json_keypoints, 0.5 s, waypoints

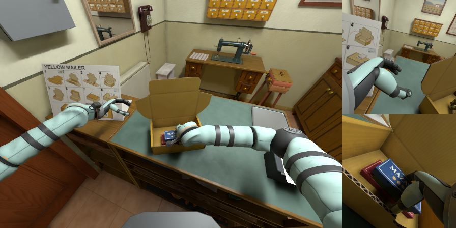R 475 -41 12, 2 -1 -100, 99 13 2, 81, tips 12 -9 103, 18 89 104, 2 90 104. L 557 206 142, 15 -83 -53, -99 -16 -3, 52, tips 12 -7 105, 18 -71 105, 4 -72 105. Base. Head 0 40. Camera 122 1 544, 70 0 -71, 0 -100 0
{"right": {"points": [472.6, -40.8, 132.3, 425.5, -48.1, 11.2, 525.2, -34.8, 13.5], "thumb": [11.9, -9.4, 103.5], "index": [17.6, 89.0, 104.2], "middle": [2.4, 89.6, 104.1]}, "left": {"points": [539.4, 306.3, 206.3, 521.5, 200.8, 141.1, 593.0, 212.0, 143.4], "thumb": [12.1, -6.7, 104.5], "index": [17.8, -71.3, 104.9], "middle": [3.5, -72.0, 105.3]}, "base": [0.0, 0.0, 0.000], "head": [-0.002, 0.698]}

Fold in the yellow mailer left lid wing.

{"right": {"points": [476.2, -41.7, 122.6, 426.2, -49.2, 2.7, 525.9, -35.8, 2.5], "thumb": [12.9, -10.4, 103.4], "index": [17.6, 88.1, 104.2], "middle": [4.1, 88.6, 105.7]}, "left": {"points": [569.6, 252.8, 173.6, 553.9, 143.3, 114.7, 625.3, 157.4, 114.3], "thumb": [12.2, -6.5, 104.5], "index": [17.7, -71.8, 104.9], "middle": [3.6, -72.4, 105.3]}, "base": [-0.1, 0.1, 0.000], "head": [0.000, 0.697]}
